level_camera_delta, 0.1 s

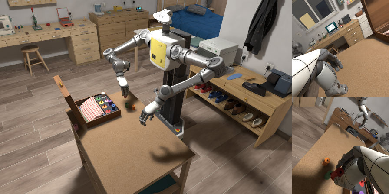R -149 923 1304, 0 100 1, 40 0 -92, 22, tips 15 30 134, 26 68 136, 7 70 135, -11 63 131. L 25 861 917, -11 99 0, 78 9 62, 50, tips 13 -18 134, 25 -83 136, 7 -83 135, -11 -84 131. Base. Camera 1054, 1 59 81, 100 -2 0

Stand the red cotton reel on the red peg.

R476489473500500500485t501513496i498491497m500494498r500500500 L500500500500500500501t500500500i501500500m500499500
